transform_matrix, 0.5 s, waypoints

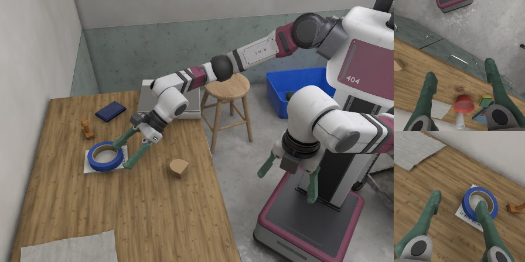R 600 -506 73, 75 -33 -57, -40 -91 0, 74. L 524 -61 200, 0 0 -100, 0 100 0, 100. Camera 972 12 756, -59 -41 -70, -58 82 0
right matrix: 0.522 -0.404 0.751 0.600 -0.230 -0.915 -0.332 -0.506 0.821 0.001 -0.571 0.073; gripper: 0.074
left matrix: -1.000 0.000 -0.002 0.524 0.000 1.000 0.000 -0.061 0.002 0.000 -1.000 0.200; gripper: 0.100

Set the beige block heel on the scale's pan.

right matrix: 0.574 -0.012 0.818 0.504 -0.006 -1.000 -0.011 -0.374 0.819 0.002 -0.574 0.073
left matrix: -1.000 0.000 0.000 0.524 0.000 1.000 0.000 -0.061 0.000 0.000 -1.000 0.200
